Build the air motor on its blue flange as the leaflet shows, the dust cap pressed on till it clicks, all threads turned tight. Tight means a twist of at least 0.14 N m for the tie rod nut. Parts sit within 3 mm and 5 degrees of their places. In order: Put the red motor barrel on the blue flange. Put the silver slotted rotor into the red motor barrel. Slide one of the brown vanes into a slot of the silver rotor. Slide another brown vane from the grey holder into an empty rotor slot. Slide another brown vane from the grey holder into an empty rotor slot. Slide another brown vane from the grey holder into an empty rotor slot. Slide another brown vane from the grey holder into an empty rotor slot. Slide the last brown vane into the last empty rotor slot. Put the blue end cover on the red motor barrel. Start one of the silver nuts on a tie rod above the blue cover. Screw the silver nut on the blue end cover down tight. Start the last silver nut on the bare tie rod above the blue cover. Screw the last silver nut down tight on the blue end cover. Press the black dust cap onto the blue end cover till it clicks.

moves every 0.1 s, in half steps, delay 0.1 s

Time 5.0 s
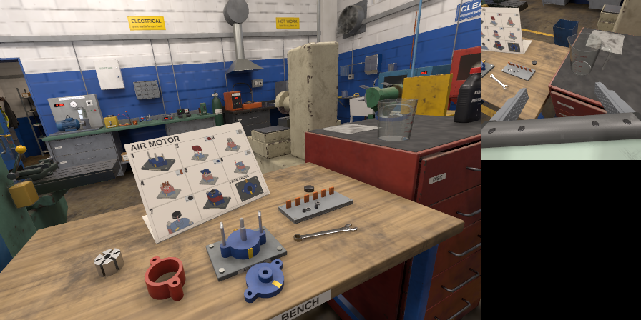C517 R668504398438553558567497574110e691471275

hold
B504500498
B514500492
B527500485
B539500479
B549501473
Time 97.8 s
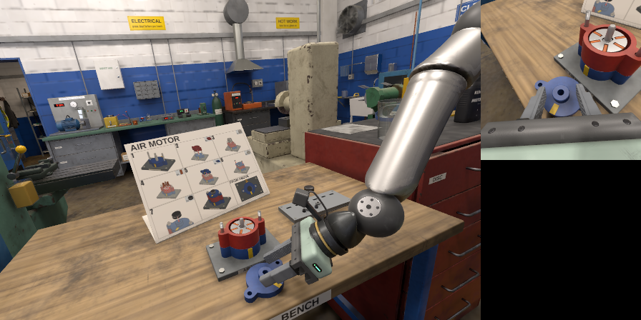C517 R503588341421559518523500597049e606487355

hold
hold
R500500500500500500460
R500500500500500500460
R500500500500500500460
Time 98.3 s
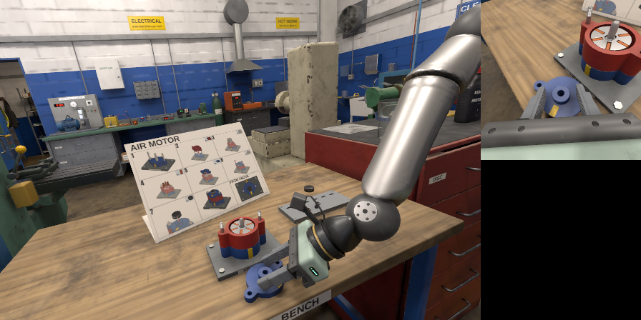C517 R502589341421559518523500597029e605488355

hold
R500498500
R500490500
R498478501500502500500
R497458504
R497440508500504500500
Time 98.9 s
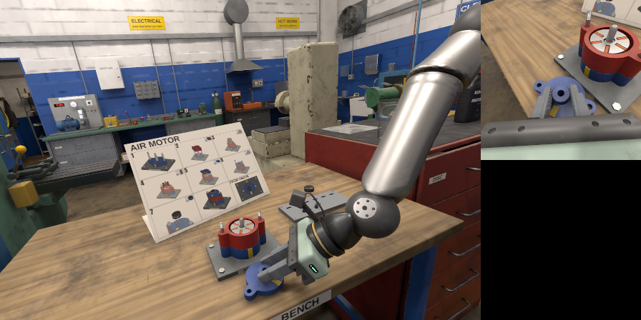C517 R502586341422559519523500597029e607484352

R495422513500508500500
R491414518501512502500
R488422526503514501500
R486438536500520500500
R482460545500526500500
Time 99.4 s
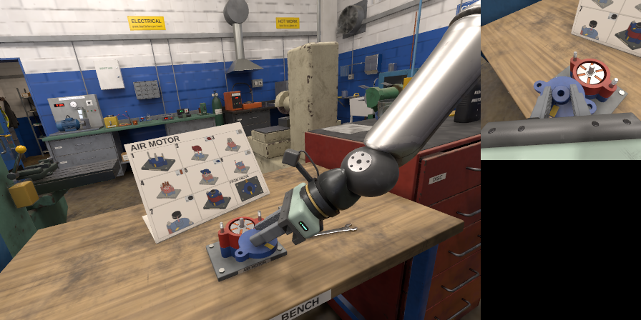C517 R499564348425559528535500594029e613471333

R479478553500530500500
R475488559500532500500
R478492555500530500500
R482496545500526500500
R487502533501520502500
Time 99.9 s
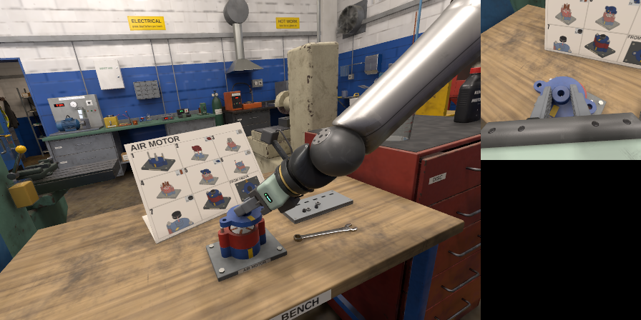C517 R494560362435560548560500580029e605473330

R494508519501510502500
R497510508500504500500
hold
R499500498
R502500499
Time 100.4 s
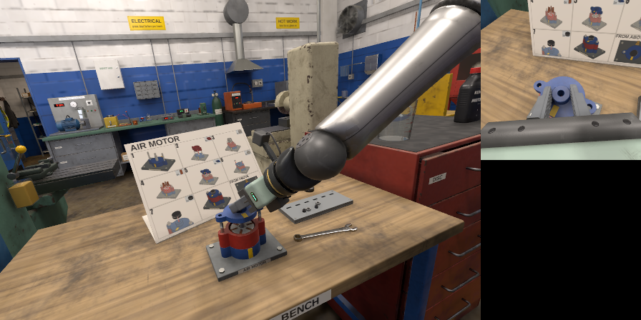C517 R492562364438559551564500577029e603475332

hold
hold
R500500500
R499502498
R501506497
R502510499e499506512
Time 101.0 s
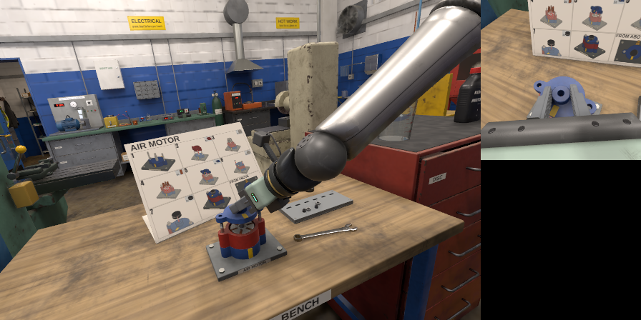C517 R492563364438559551564501577029e602475332

R500512500
R501510502
R499508498
R500510500
R500512500
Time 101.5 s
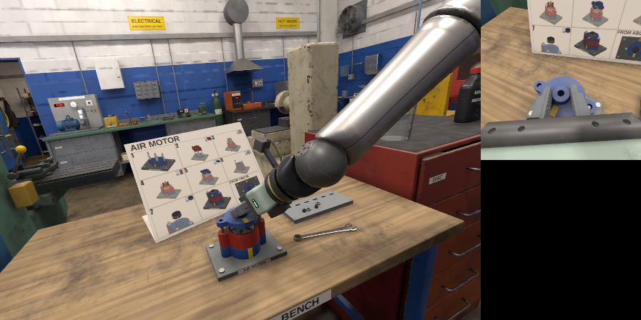C517 R492566364438559551564501577029e601477334

R502510499
R502510499
R500510500
R500510500
R500510500
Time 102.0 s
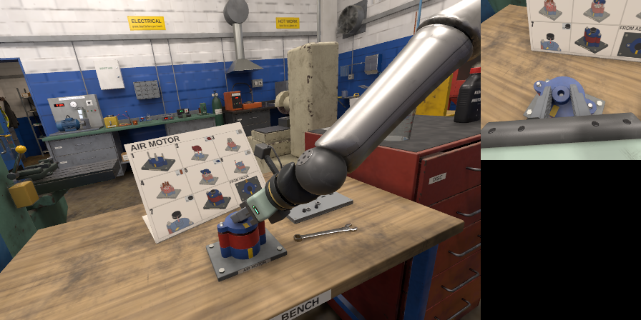C517 R492569364438559551563501577029e600478336

hold
hold
R500502500500500500515
hold
hold
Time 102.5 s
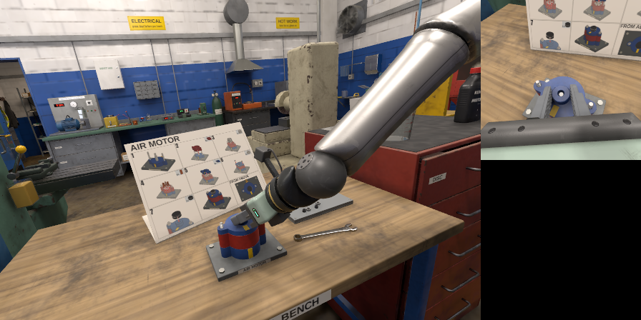C517 R492570364438559551564500577044e599478336

hold
R502498499
R505492497
R511482495502498499500
R521474497504494494500
R530474503504490485496
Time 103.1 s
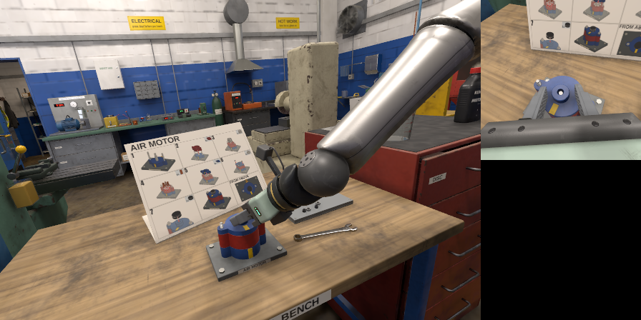C517 R495567363438560551562498578044e603475333

R539484516505482473500
R545492527507476463497
R545496533508472462500e535492512
R544502536508468462500e540504545
R545506538506468462496e542516568
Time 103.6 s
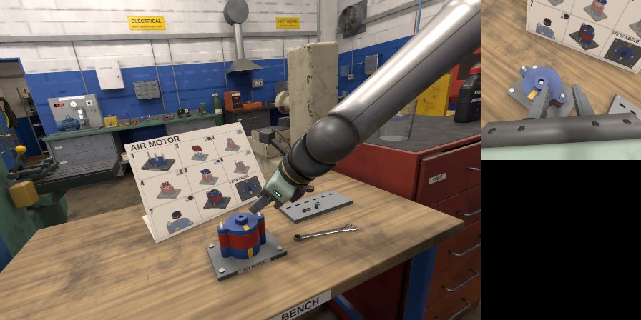C517 R506564369447573543542479588037e613472334

R549506541504462458500e549528585
R556504546504454454496e551534586
R562504550501446453500e549540583
R564506549498442454497
R566508552497442457500
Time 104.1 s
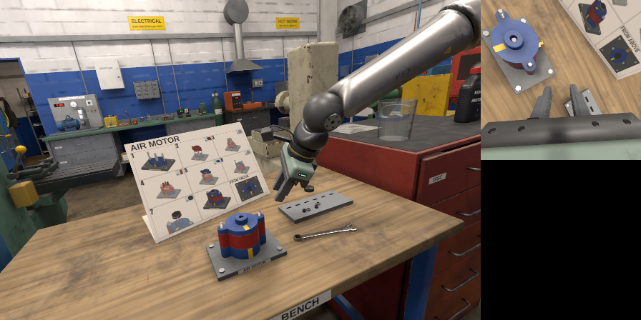C517 R521565382466590527492468595026e625481356

R563512551493442459500
R561526548490442462500
R559544547489444468500
R552556542489450472500
R544564534489458477497
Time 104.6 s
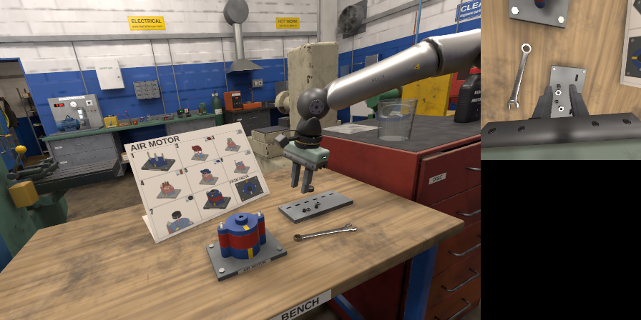C517 R539574396492600506433491573026e629496372

R529558523490470485500
R518542514496484491500
R510524506498492496500
hold
hold
